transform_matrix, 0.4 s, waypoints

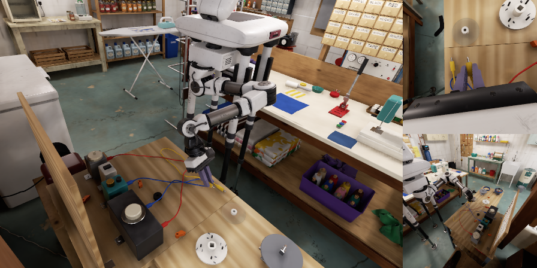R 618 340 71, 0 51 -86, 100 0 0, 13. Base. Camera 1139 639 710, -68 -46 -58, -61 79 9
matrix: 0.000 1.000 0.003 0.618 0.860 -0.002 0.511 0.340 0.511 0.002 -0.860 0.071; gripper: 0.013
base: 0.000 0.000 0.000

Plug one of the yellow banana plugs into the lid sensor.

matrix: 0.254 0.955 0.155 0.632 0.821 -0.297 0.488 0.289 0.512 0.004 -0.859 0.112; gripper: 0.000
